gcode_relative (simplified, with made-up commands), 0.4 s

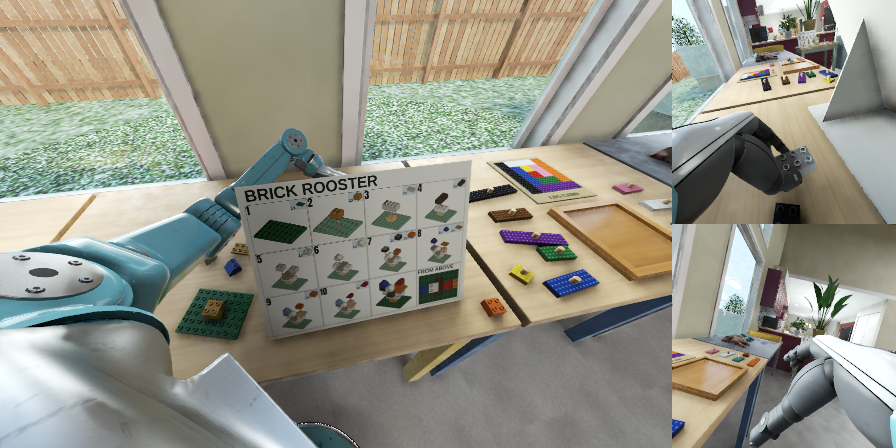R 616 -383 174, 70 2 -71, 52 -69 50, 96, tips 15 -12 123, 21 106 124, 4 106 125. L 599 303 50, -29 -45 -85, -84 54 0, 15, tips 15 -25 124, 16 -66 125, 7 -44 68. Base. Head 36 46. Camera 206 47 481, 56 41 -72, 59 -81 0

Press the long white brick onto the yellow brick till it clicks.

T2 G91 G1 X-71.4 Y50.4 Z16.4 A-0.1 B0.2 C14.3 S0.3
T2 M100 (thumb) 0.5 0.1 -1.0
T2 M100 (middle) 0.1 -0.1 -3.1
